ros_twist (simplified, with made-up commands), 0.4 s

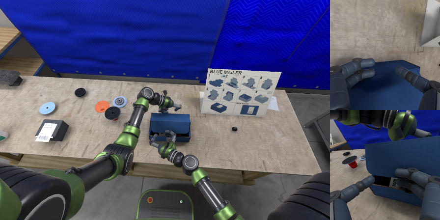R 443 44 1027, 89 35 -30, 33 -94 -11, 40, tips 0 -29 130, 12 28 130, -12 29 132. L 616 -14 982, 16 -34 -93, -7 -94 34, 39, tips 0 29 129, 12 -28 131, -12 -27 130. Base. Head 3 57. Camera 103 3 1792, 54 3 -84, 5 -100 0

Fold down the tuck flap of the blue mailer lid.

right_twist: {linear: {x: -0.014, y: 0.001, z: 0.081}, angular: {x: 0.02, y: 0.99, z: 0.02}}
right_gripper: {position: 0.041}
right_thumb: {thumb_x: 0.000, thumb_y: 0.000, thumb_z: 0.000}
right_index: {index_x: 0.000, index_y: 0.000, index_z: 0.000}
right_middle: {middle_x: 0.000, middle_y: -0.003, middle_z: -0.002}
left_twist: {linear: {x: 0.012, y: 0.000, z: 0.072}, angular: {x: 0.00, y: 0.00, z: 0.00}}
left_gripper: {position: 0.039}
left_thumb: {thumb_x: 0.000, thumb_y: 0.000, thumb_z: 0.000}
left_index: {index_x: 0.000, index_y: 0.000, index_z: 0.000}
left_middle: {middle_x: 0.000, middle_y: -0.003, middle_z: 0.002}
cmd_vel: {linear: {x: 0.000, y: 0.000}, angular: {z: 0.000}}
head: {pan: 0.00, tilt: 0.00}
